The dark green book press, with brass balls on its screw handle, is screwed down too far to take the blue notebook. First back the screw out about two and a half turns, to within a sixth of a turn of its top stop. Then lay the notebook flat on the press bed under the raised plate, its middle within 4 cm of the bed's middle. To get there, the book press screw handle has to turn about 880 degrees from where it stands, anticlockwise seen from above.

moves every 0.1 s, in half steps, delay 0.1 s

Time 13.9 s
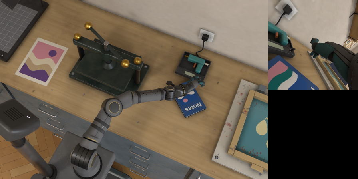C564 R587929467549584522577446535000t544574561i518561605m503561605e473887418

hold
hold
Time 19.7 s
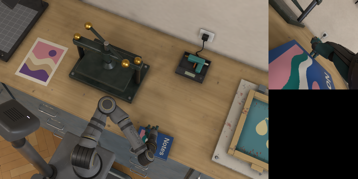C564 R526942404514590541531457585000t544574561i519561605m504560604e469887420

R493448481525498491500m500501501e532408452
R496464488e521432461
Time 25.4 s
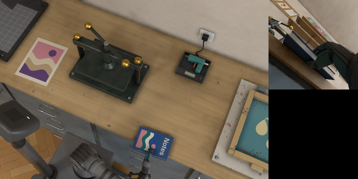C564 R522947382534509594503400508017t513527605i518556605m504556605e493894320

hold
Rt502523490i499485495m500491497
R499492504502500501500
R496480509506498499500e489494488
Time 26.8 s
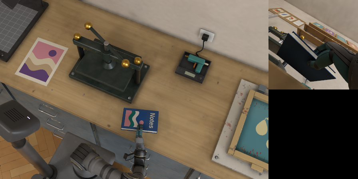C564 R504932414501516599501401516014t512528604i517555605m503555606e496881330

R425474584489470498500
R436480568491476499500
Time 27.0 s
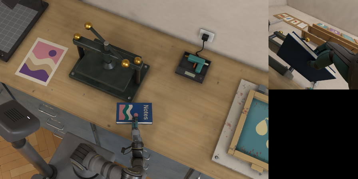C564 R497929422492519598499402519014t512528604i517555605m503555606e497879334

R452486547494484498500
hold
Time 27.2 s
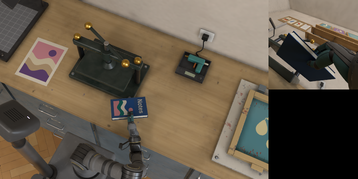C564 R491928428485522596497402522014t512528604i517555605m503555606e498877336

R487496513
R495498504500498500500
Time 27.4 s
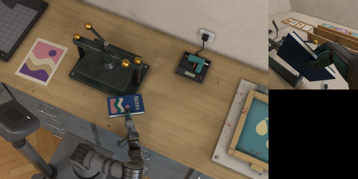C564 R490928429484523596496403523014t512528604i517555605m503555606e498877337

hold
hold
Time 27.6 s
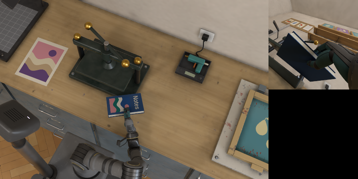C564 R489928430483523596496403523014t512528604i517555605m503555606e498877337

hold
R485494516498496499500t502520492
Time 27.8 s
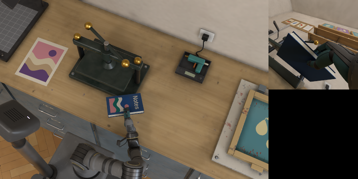C564 R489928430483523596496403523014t512528604i517555605m503555606e498877337

R467490531497492498500t501519493i500486495
R445490550495490497500m501492496
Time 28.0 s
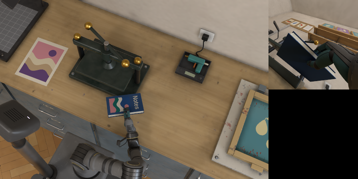C564 R488927430482524596496403523015t512528604i517555605m503555606e498876339

R431490560493492496500t501518493
R426492568494500498500i500487496
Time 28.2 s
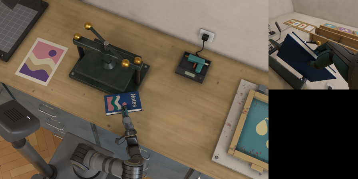C564 R484927435480525595494403525015t512528604i517555605m503555605e499876341

R428492572494510498500e518524527
R439494570494516498500t502518494i500488496m500493497
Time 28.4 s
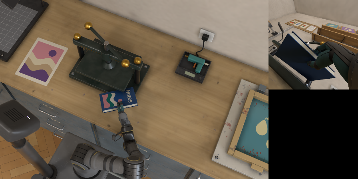C564 R477926442481528594494404527015t511527604i518554605m504555605e501877344

R451498566494520498500
R464502565491520499500
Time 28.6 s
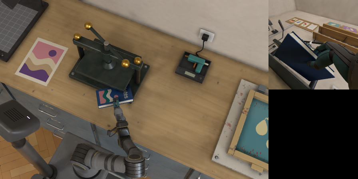C564 R473926447486530594495404529015t512527604i518554605m504555605e502880346

R471506562488518499500i499489496
R479516553484514499500
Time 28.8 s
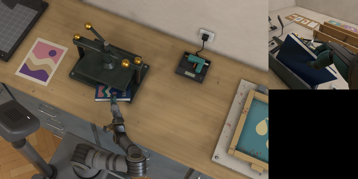C564 R470927452491532594496405532015t513526605i518554605m503553604e504883349

R487526542478508500500t500519493m500496499
R493538529474504500500
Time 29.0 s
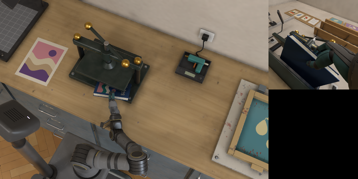C564 R469928455494536593497407535015t513526605i517554605m503553604e505884352

R497546522469502499500
R499544516469502499500
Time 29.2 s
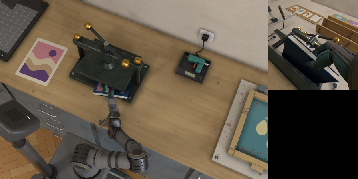C564 R469932458495544590498410544015t512526605i517553605m503554604e505884354

R500540514472502498500
R499528509
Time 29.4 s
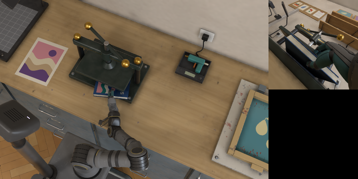C564 R469935458495549587497413549017t512525605i517554605m503555605e505883355

R501520506486500500500
Rm500491497
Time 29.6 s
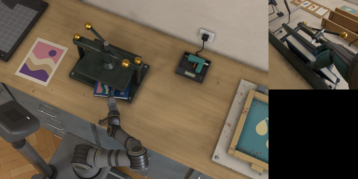C564 R469937459496552585497415552019t512526604i517556605m503558606e505882356

hold
R501504503
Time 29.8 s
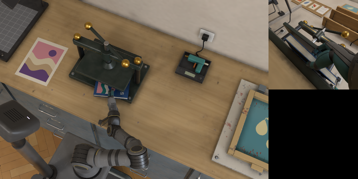C564 R468937459495553585497415553020t512525604i517556605m503558606e505882356

hold
R502506504t501515496i500490498m501492498
R502508504t500505499i500497500m500497500
R502510501t500499500i500501500m500501500
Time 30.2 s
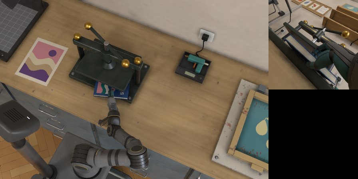C564 R469938459495553585497415553021t512524605i517557605m503558606e505882356

R502510501i500501500m500501500
R501508498497500498500t500500499i500502500m500502500
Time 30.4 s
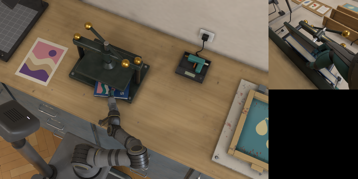C564 R469938459495554584498416554024t512522605i517558605m503559606e505883357

R501504491495492489500t500500499i500502500m500503500
R502500482494484477500t500495500i500505500m500506500
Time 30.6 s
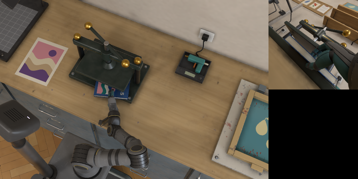C564 R469939459495555584496416554027t512521605i517560605m503561606e505882357

R503496471490472460500t500487500i500512500m500511499e474434481
R504494462490462446500t501485500i500515500m500511500
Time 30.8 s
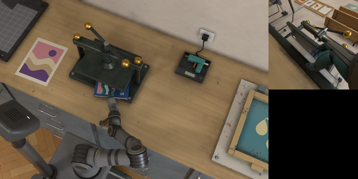C564 R469939457495557582485418556037t512516605i517565605m503566606e503878355

R503494456494454433500t501490500i500508500m500506500
R502496453497448428500i500501500
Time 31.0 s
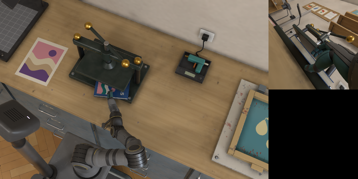C564 R469938454495559581471422555051t512509605i518573606m503572606e500871354

R503496456502446425500t500499500
R502498461508446423500
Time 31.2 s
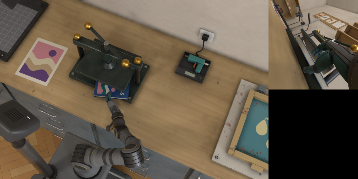C564 R469938450496560580449430550053t513506605i517573606m503572606e496864354

R503500473515448423500
R502504487522448423500
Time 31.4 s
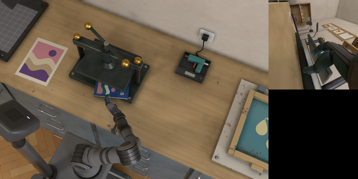C564 R469938447497559581428443540053t513506605i517572606m503572606e492859356

R501506496526452424500
R500506500527454427500
